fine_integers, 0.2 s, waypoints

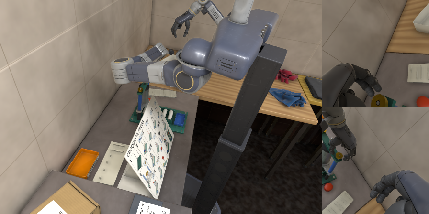R 422 -403 1238, 0 0 -100, 71 71 0, 42, tips 15 18 125, 24 76 125, 7 75 125, -10 41 66, -22 39 59. L 475 -151 1048, -1 -2 -100, -92 40 0, 40, tips 15 -19 124, 24 -74 125, 6 -74 125, -10 -40 65, -21 -39 58. Base. Camera -123 825 1744, 34 -69 -63, -85 -52 10
42164,-40258,123805,-12047,-28981,-39,4233,1510,1825,12452,2375,7612,12495,673,7503,12491,-974,4060,6593,-2163,3942,5924,47545,-15081,104848,17133,-26102,123,3995,1519,-1941,12394,2410,-7429,12523,649,-7443,12473,-990,-4022,6533,-2135,-3903,5795,0,0,0

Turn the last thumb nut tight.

42139,-40381,123767,-12049,-28982,-43,4264,1504,1835,12453,2371,7648,12582,670,7509,12488,-976,4025,6544,-2144,3945,5934,47482,-15159,104874,21600,-22740,173,3995,1529,-1935,12395,2405,-7368,12519,653,-7449,12468,-1003,-4007,6541,-2067,-3903,5956,-16,8,0
